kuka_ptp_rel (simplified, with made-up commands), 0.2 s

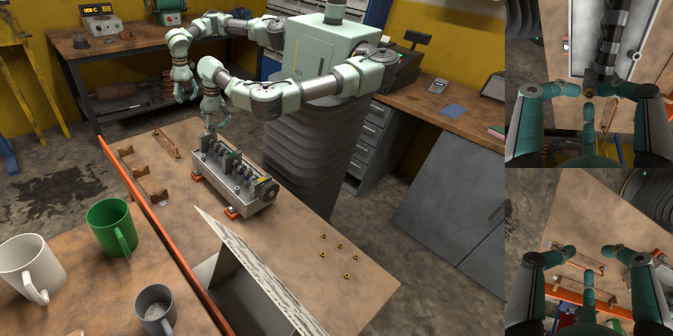R joints 64 81 -68 114 -130 107 89, 377 -452 199, 0 0 -100, 1 100 0, 44, tips 0 -31 146, 26 15 147, -26 15 146. L joints 79 -16 -89 79 -138 112 94, 390 -194 176, 0 0 -100, 80 60 0, 27, tips 0 22 132, 19 -11 133, -19 -11 133. Torso joints 495. Base. Camera 885 609 780, -50 -57 -65, -77 63 5

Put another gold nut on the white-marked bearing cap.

R: PTP_REL {A1 0.00, A2 -0.07, A3 -0.02, A4 0.08, A5 -0.09, A6 0.05, A7 0.12}
R: GRIP(44.7)
L: PTP_REL {A1 1.77, A2 6.03, A3 1.87, A4 9.92, A5 0.38, A6 3.39, A7 1.38}
L: GRIP(28.2)
